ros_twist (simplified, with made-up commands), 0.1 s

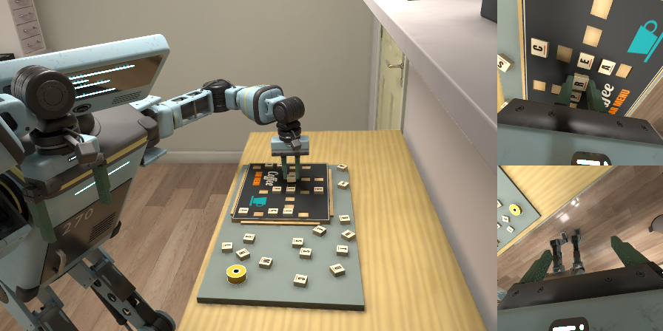R 367 -227 1136, 0 0 -100, 0 -100 0, 110. L 429 490 871, 1 -2 -100, -92 -38 -1, 26. Base. Camera 929 -628 1505, -45 78 -44, 88 47 -7

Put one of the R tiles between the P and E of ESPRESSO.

right_twist: {linear: {x: 0.000, y: 0.000, z: 0.000}, angular: {x: 0.00, y: 0.00, z: 0.00}}
right_gripper: {position: 0.110}
left_twist: {linear: {x: -0.005, y: 0.011, z: -0.036}, angular: {x: 0.03, y: 0.04, z: -0.11}}
left_gripper: {position: 0.000}
cmd_vel: {linear: {x: 0.000, y: 0.000}, angular: {z: 0.00}}
